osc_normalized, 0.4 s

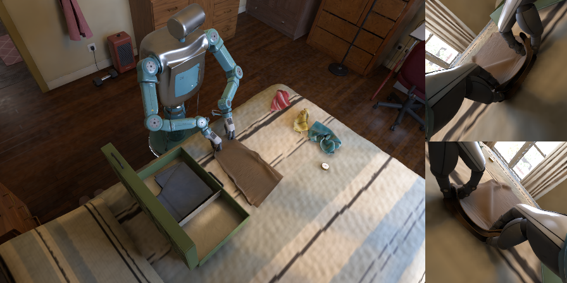R 517 -85 18, 9 2 -100, 97 21 9, 14, tips 16 32 125, 22 59 127, 4 62 125. L 506 48 18, 9 -3 -100, -95 29 -9, 12, tips 15 -40 125, 21 -65 127, 4 -68 126. Base. Camera 1154 -902 1409, -39 48 -79, 71 70 7

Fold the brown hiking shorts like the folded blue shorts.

[0.000, 0.000, 0.000, 0.000, 0.000, 0.000, 1.00, -0.002, 0.039, -0.004, 0.000, 0.000, 0.000, 0.000, 0.000, 0.000, 0.000, -0.003, 0.003, 0.000, 0.000, 0.000, 1.00, 0.002, -0.016, 0.000, 0.001, 0.010, -0.003, 0.000, 0.000, 0.000, 0.000, 0.000, 0.000]
